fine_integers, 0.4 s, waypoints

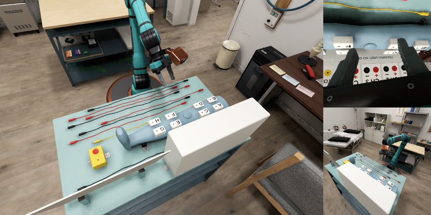R 480 -154 1036, 62 4 -78, -9 100 -3, 62. Base. Camera 899 -668 1651, -40 47 -79, 69 72 7
48037,-15372,103581,-1298,24697,40,6171,0,0,0

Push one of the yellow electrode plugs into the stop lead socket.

51410,-11061,100513,-5133,24946,-457,1995,12,20,-1
